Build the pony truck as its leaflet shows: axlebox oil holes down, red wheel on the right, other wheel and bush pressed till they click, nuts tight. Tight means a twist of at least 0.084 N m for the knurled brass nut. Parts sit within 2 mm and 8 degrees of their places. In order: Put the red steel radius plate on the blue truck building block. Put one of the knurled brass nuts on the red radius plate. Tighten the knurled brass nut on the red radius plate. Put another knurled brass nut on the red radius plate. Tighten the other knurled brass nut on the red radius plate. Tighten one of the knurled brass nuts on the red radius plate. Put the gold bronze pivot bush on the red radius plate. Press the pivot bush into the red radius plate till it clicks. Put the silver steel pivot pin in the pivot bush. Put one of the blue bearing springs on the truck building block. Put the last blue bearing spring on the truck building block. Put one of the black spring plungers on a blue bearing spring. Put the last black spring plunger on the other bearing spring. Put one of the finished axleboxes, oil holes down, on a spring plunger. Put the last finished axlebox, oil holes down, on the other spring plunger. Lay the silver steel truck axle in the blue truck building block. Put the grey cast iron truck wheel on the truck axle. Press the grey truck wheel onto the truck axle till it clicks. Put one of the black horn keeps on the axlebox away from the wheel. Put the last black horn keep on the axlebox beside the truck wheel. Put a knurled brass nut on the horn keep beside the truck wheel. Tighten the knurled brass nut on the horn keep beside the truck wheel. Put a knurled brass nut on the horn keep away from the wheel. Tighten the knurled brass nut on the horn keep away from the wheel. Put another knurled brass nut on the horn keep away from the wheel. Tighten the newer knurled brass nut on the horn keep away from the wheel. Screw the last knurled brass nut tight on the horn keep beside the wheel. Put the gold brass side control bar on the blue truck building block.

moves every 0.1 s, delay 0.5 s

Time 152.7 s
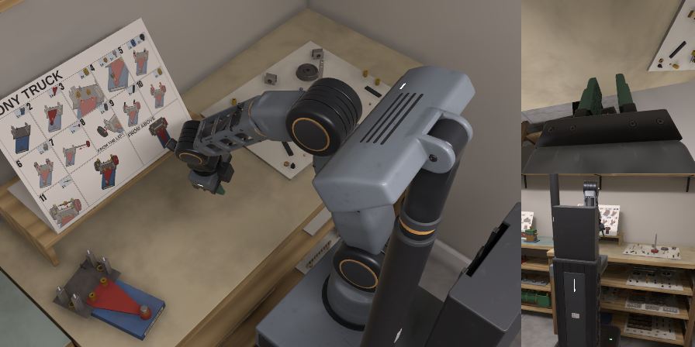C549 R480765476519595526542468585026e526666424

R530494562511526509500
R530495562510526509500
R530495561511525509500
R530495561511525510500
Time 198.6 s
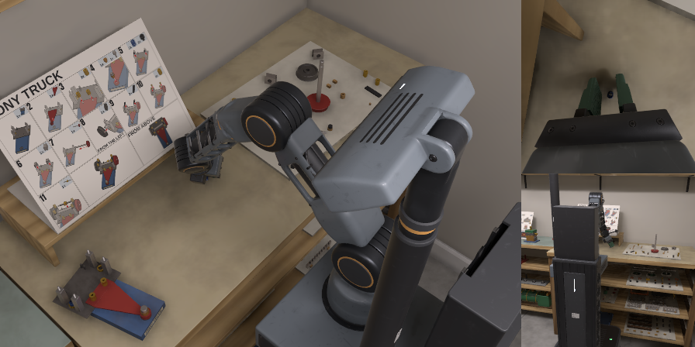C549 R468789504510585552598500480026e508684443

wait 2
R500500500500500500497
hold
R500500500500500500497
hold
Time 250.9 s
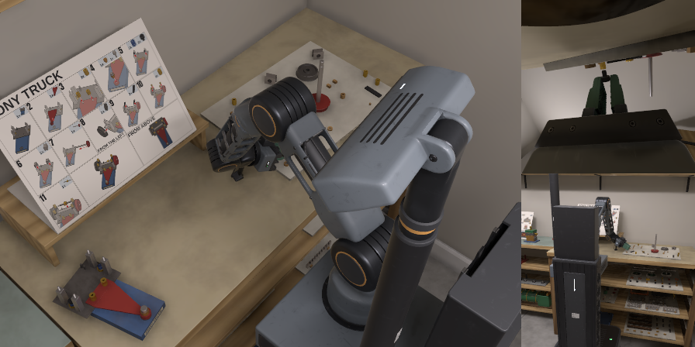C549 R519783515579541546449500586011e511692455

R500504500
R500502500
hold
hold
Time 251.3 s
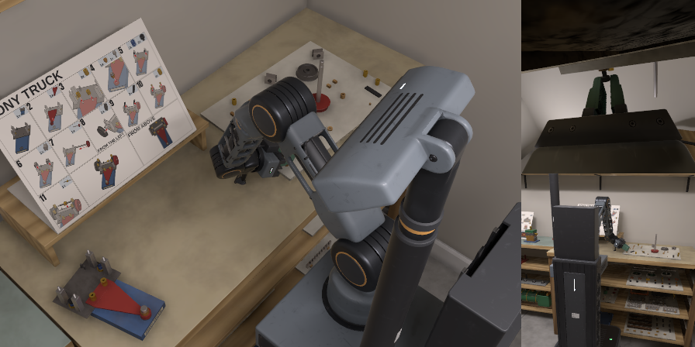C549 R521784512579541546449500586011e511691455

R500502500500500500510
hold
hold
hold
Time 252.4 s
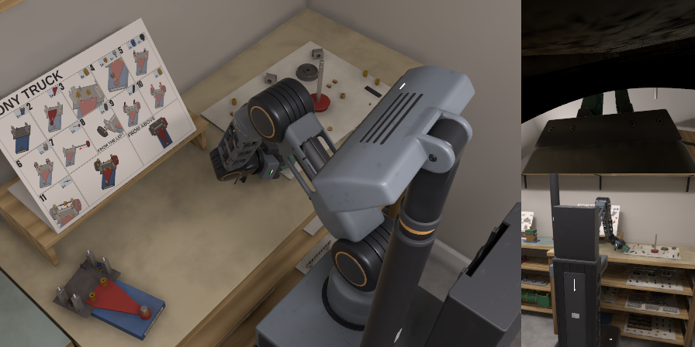C549 R521786512579541546449500586021e510693456

R488494494
R490494494
R493495496
hold
hold
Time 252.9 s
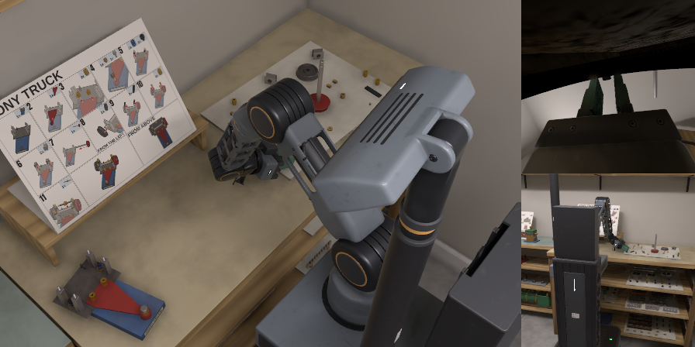C549 R520785511579541546449500586021e510692455

hold
hold
hold
R499499499500500503500
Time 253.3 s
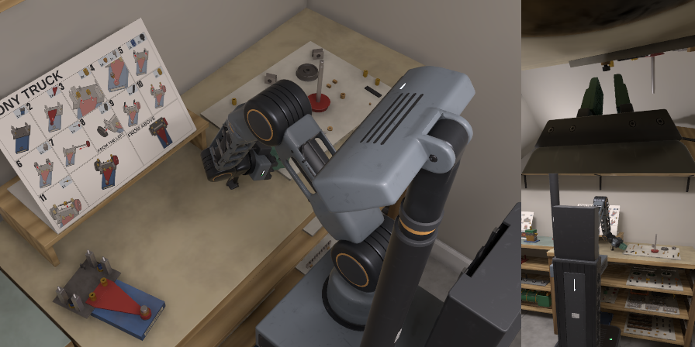C549 R516783509579541546449500586021e509691452

R499497500499500508506
R499495500497501516500
R498495500496502522500
R497494500495502526500
R497494500494502528500
R497494501493503529500
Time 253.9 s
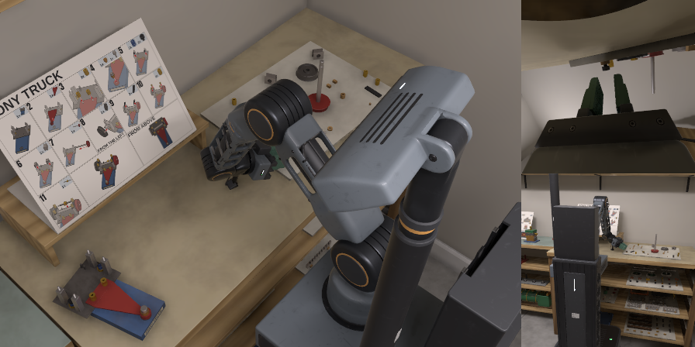C549 R516782509577543546449499586021e509690452

R496494501492504529500
R495494501492504528500
R495494501492504527500
R495494501492504525500
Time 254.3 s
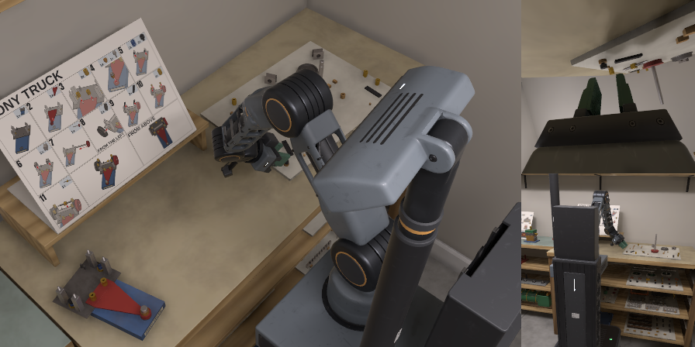C549 R515780509560569541453488588027e517681448

R495493502492504523500
R495494501492504521500
R494494501492504520500
R494495501492504519500
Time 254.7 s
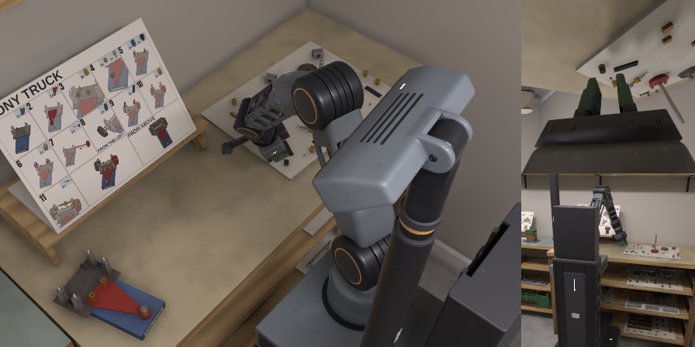C549 R513778509528591530465480592027e529673444

R494495501492504520500
R492495500491504521500
R490494500490504523500
R488495500489503523500
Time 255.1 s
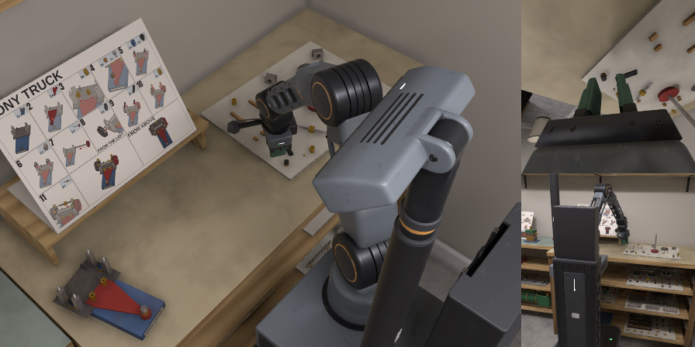C549 R511775510499598519477481596027e537670442

R488497499489503521500
R490499498492502515500
R493500498496501509500
R497500499498501504500
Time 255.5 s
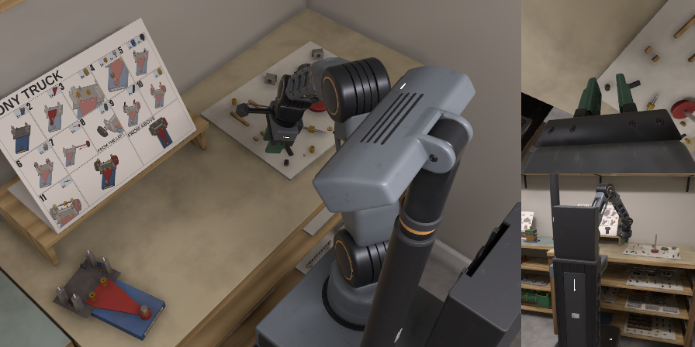C549 R508773510471595508488488599027e541670444

hold
hold
hold
hold
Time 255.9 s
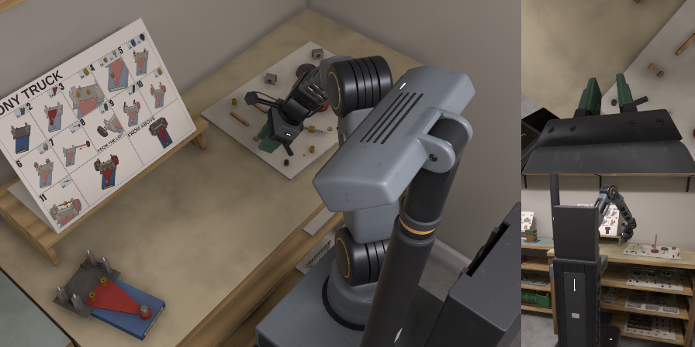C549 R504772509447585498493498600027e543672449

R502501500
R506503500
R514508500
R520514501
R521520501
R518523501
R512519500
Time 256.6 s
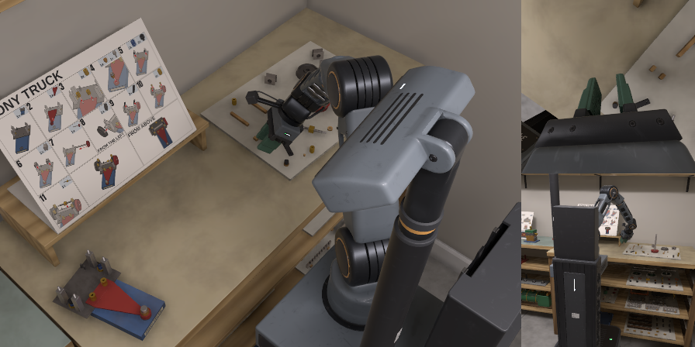C549 R504772509446584497494499600027e543673450

R507512501
R503505500
R501502500
hold
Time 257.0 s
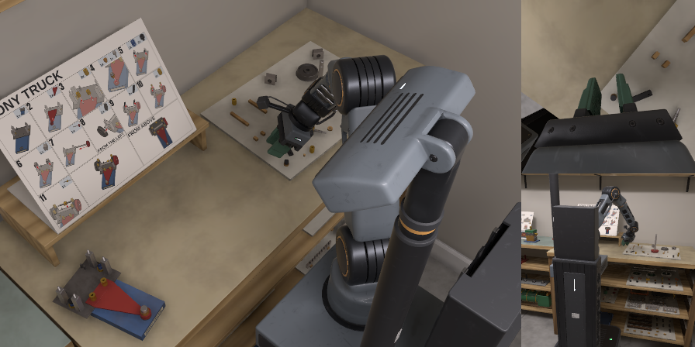C549 R511777510445584497494499600027e546674453

hold
hold
R500502500
R500504500
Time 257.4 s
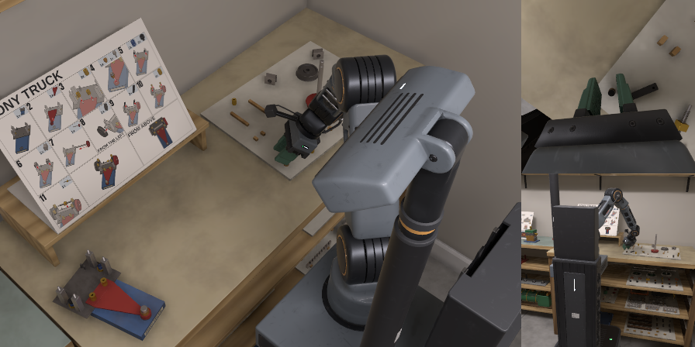C549 R514783510445584497494499600027e547677456

R499507500
R499508501
R500507501
R501504500
hold
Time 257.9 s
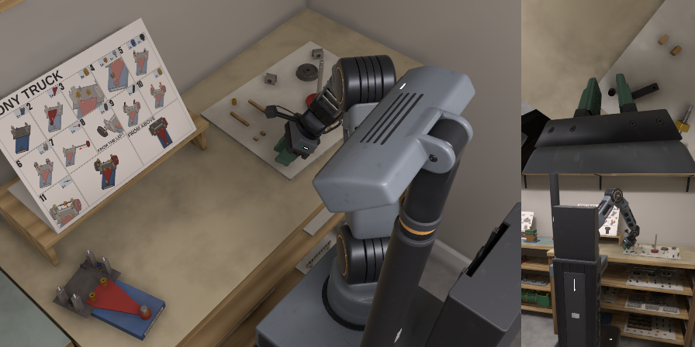C549 R514784510446584497494499600027e547677456

hold
R500500500500500500497
R500500500500500500496
hold
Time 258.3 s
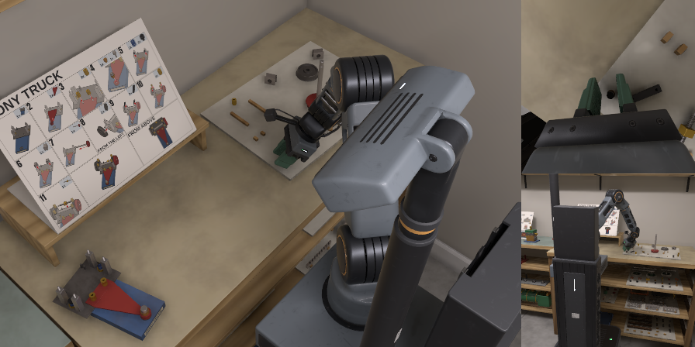C549 R514787510446584497494499600027e547679458

hold
R499500500500500500497
hold
R500500500500500500497
hold
R500500500500500500497
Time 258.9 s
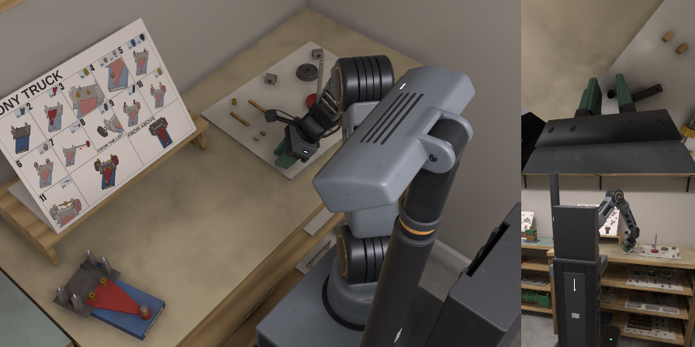C549 R514787510446584497494499600023e547679459

hold
R500500500500500500497
hold
R500500500500500500497
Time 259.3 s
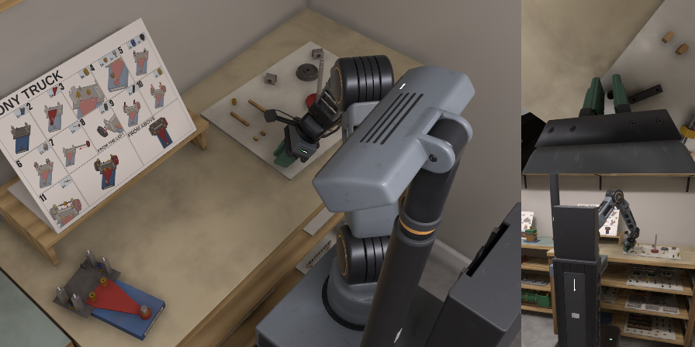C549 R514787510446584497494499600017e547679459

hold
hold
R500500500500500500496
R500500500500500500508
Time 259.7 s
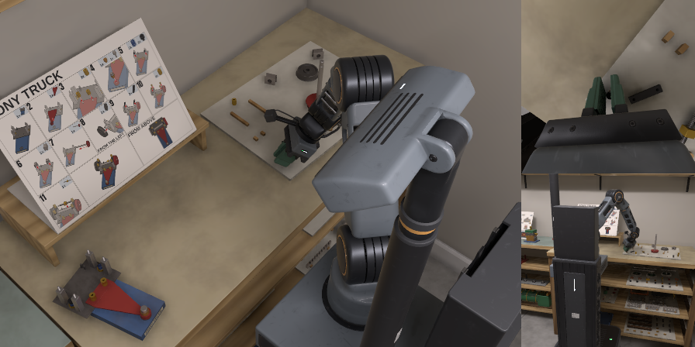C549 R514787510446584497494499600012e547679459

hold
hold
hold
hold
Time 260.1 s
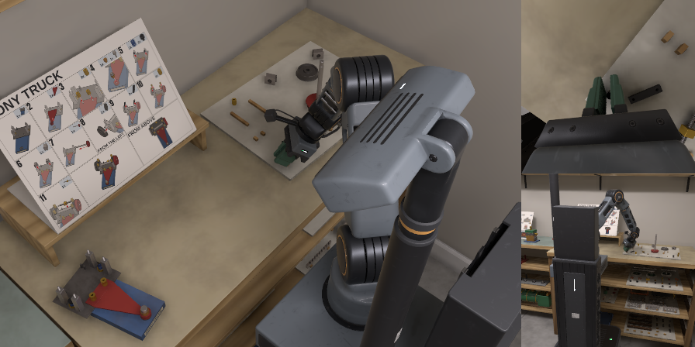C549 R514787510446584497494499600011e547679459

R500498500
R500494499
R497486497
R493480494499501499500
R484478489496506498500
R475480482492511496500
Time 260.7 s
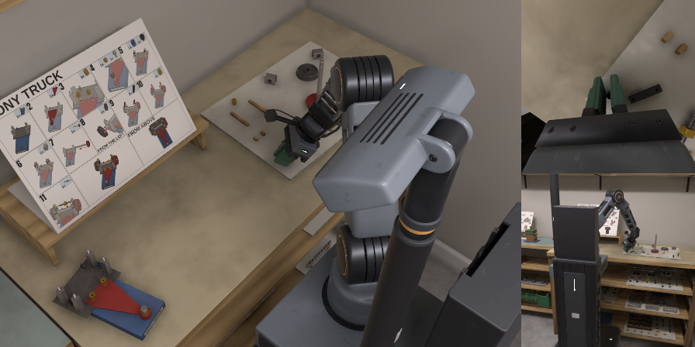C549 R514787510446584497494499600011e547679459

R467485476489516495500
R464489473487520494500
R463492473486522493500
R463493473486523492500
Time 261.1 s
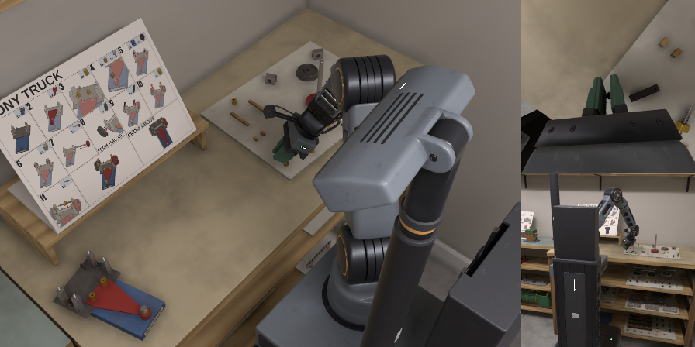C549 R513782509446584497495500600011e546676455

R464495473487523493500
R466496474488522493500
R466496474489521493500
R466496475490522493500
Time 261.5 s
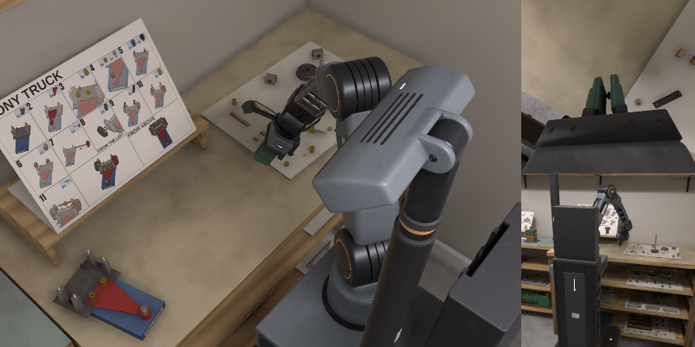C549 R500775500451587497517514598011e541670445

R466497475490522493500
R467498475490522493500
R467498475491522493500
R466498475492523493500
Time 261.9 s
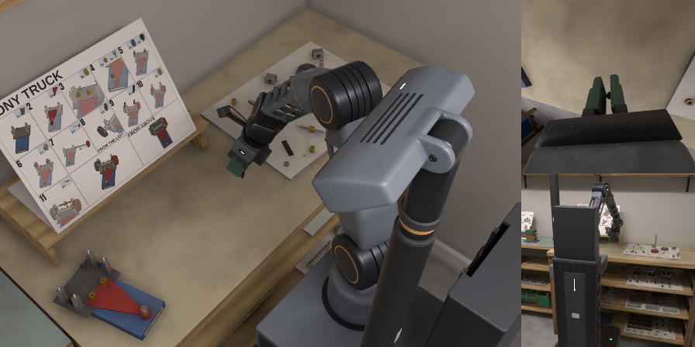C549 R485773488460591494549527583011e535668438

R465499474492523492500
R465499473492524492500
R464499473492524492500
R463499472493525492500
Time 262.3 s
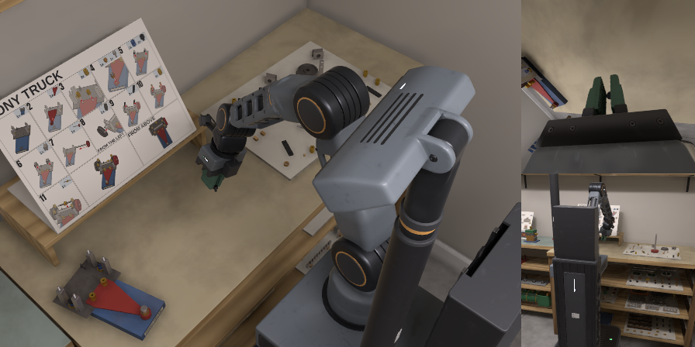C549 R470772478468594493575530559011e529668434

R462500472493526491500
R462500471494527491500
R461501471495527491500
R461501471495525491500
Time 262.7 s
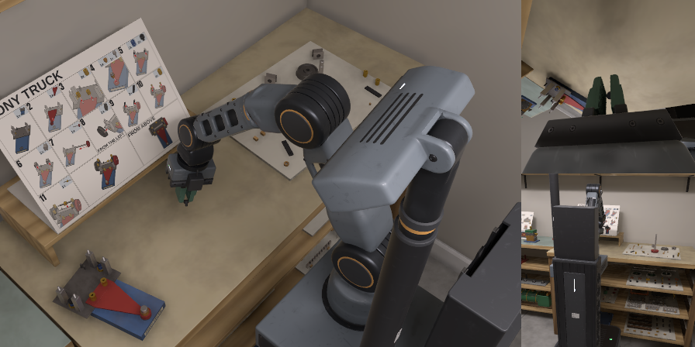C549 R456771467476597491593526527011e521670431

R463502472496521493500
R465504474498516495500
R471508478499510497500
R478512484
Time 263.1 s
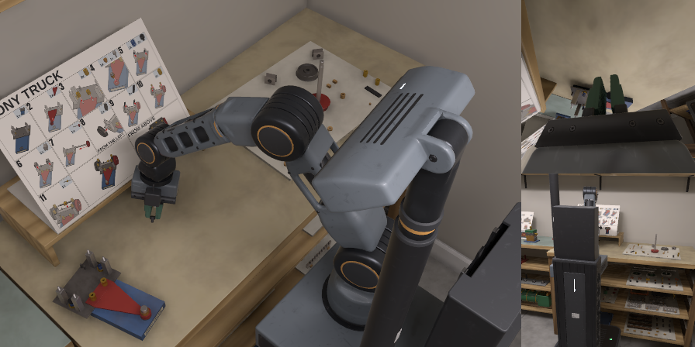C549 R440771455485598489598514489011e511676429

R488517491499501500500
R495521496
R498518500
R500512500
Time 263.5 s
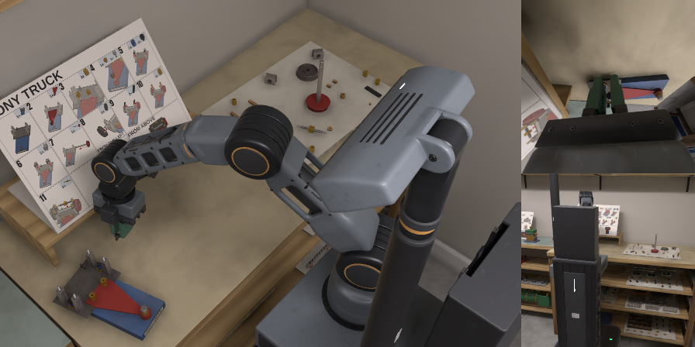C549 R424772443492599488591502459011e499684425

R500506500
hold
hold
hold
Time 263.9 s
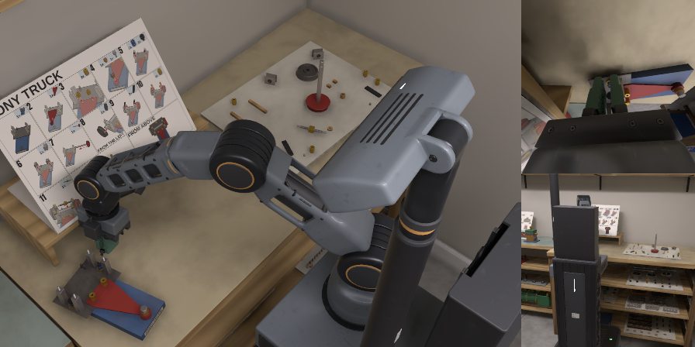C549 R417779439493599487590500455011e493690424

hold
R500500499
R499501498
R498502496
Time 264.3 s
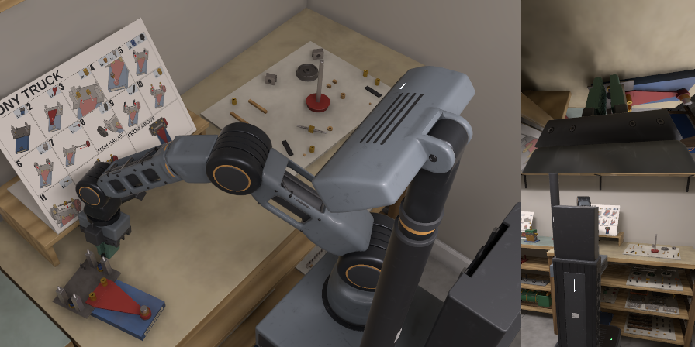C549 R417782439493599487590501456011e492692425

R497502495
R497502495
R498503496
R499504498
R500504500
R500503500
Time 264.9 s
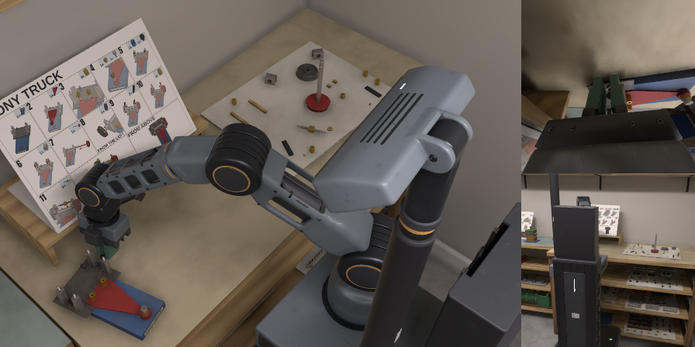C549 R417783438493599487590500456011e492692424

R500503500
hold
R500503500
hold
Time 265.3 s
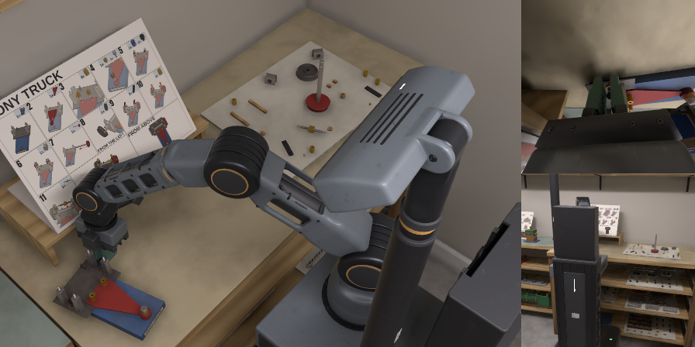C549 R416784436493599487590500456011e491693424

hold
hold
hold
R500501500
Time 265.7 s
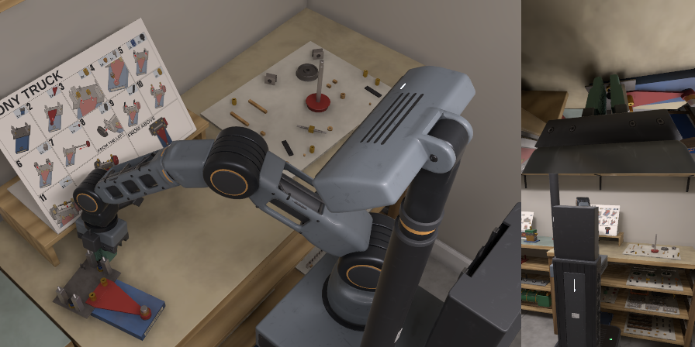C549 R416785436493599487590501456011e490693424

hold
hold
R500500500
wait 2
R500500500500500500510
R500500501500500500509
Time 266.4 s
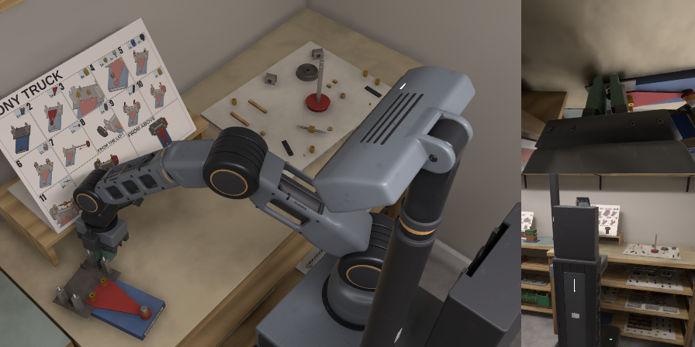C549 R416785436493599487590501456011e490693424

hold
hold
R500500500
R501501501
R501503502
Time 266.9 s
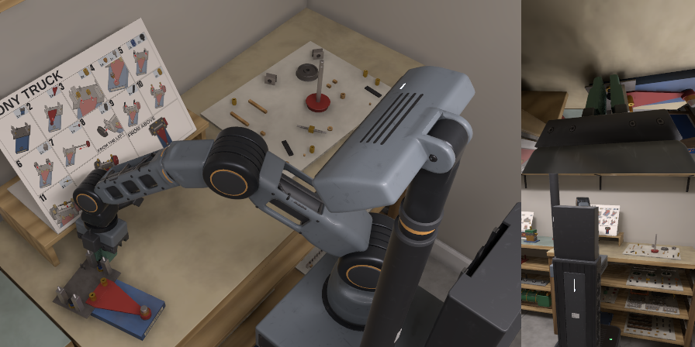C549 R416785436493599487590500456011e490693424

R502506504
R503509507
R503507505
R502504503
R501502502
hold
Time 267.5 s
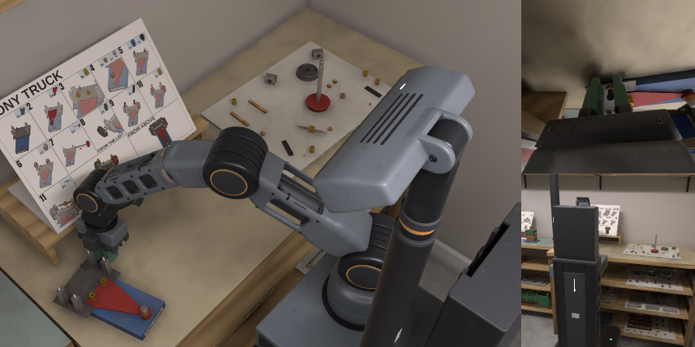C549 R416785436493599487590501456018e490693424

hold
R500500500500500500496
hold
hold
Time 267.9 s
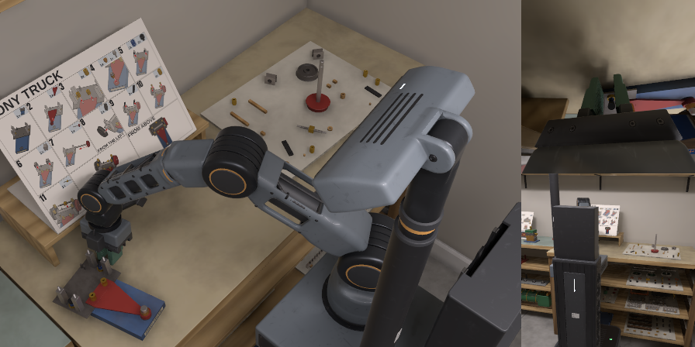C549 R417788438493599487590500456020e490694425

hold
R500500500500500500496
hold
R500500500500500500497
hold
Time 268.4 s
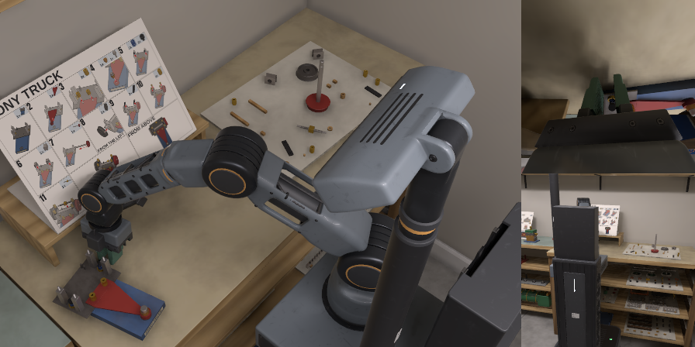C549 R417788439493599487590500456018e490695425

hold
hold
hold
hold
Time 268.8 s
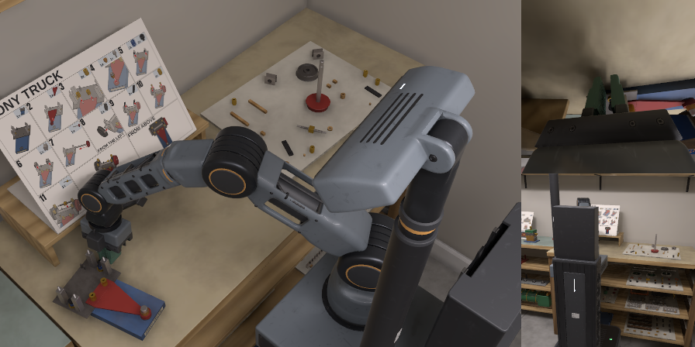C549 R417788439493599487590500456008e490695425

R500500500500500500503
R500500500500500500503
R500500500500500500503
R501500500500500500503
R501500500500500500503
R500499500500500500497
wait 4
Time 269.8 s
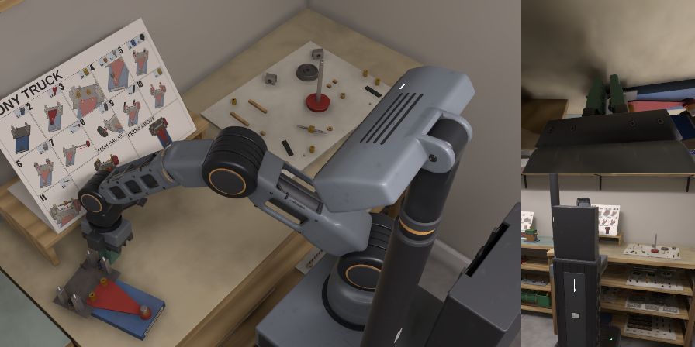C549 R417788439493599487590500456011e490695425

hold
R499500499
R499500498
R499499497
R499497498
R499496498
R499496498
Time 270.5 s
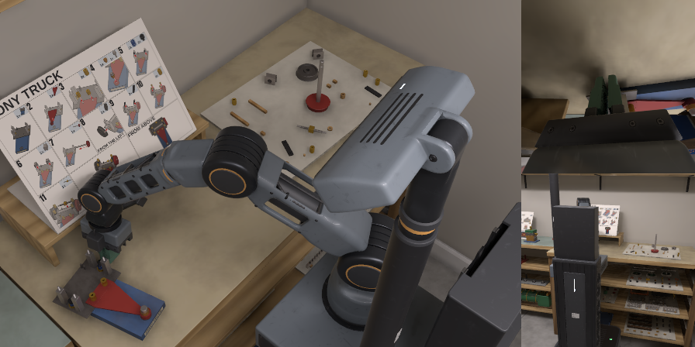C549 R417788439493599487590500456006e490694425

R500497498
R500496498
R499496498
R499496498
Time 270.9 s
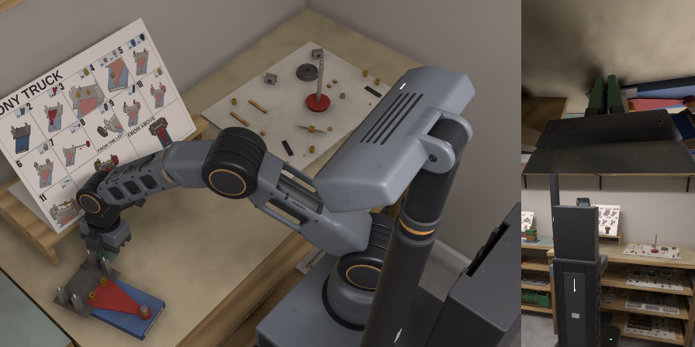C549 R416787438493599487590500456006e490694425

R499497499
R499498499
R499499499
hold
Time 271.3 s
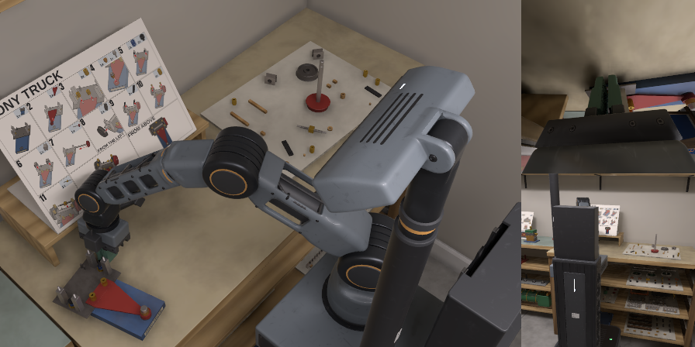C549 R416786437493599487590500456006e490694424

hold
hold
hold
R501499502
